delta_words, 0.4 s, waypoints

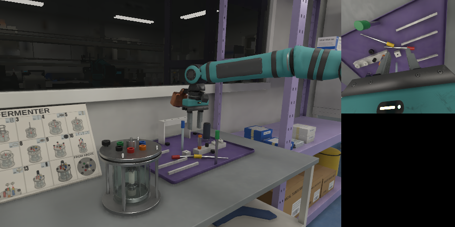R 109 243 992, -1 100 0, -84 -1 -54, 40. Base. Camera 1212, 0 19 98, 100 -2 0

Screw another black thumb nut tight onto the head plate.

R right 107 down 82 away 104 ccw 13 open 3 B500500500
